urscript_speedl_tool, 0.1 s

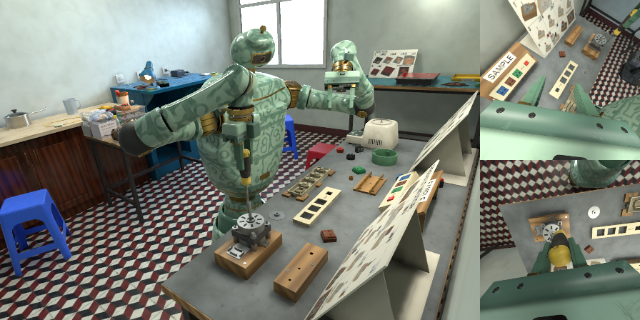R -15 323 742, -1 100 -1, 56 1 83, 32. L 313 255 990, -20 75 -63, -95 0 31, 56. Base. Camera 581, -3 39 92, 100 8 0

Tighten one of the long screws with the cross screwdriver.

speedl(in_tool([-0.003, -0.003, -0.011, -0.01, 0.02, -1.07]), a=5) # right
rq_move(203) # right
speedl(in_tool([0.000, 0.000, 0.000, 0.00, 0.00, 0.00]), a=5) # left
rq_move(126) # left
set_base([0.000, 0.000, 0.00])
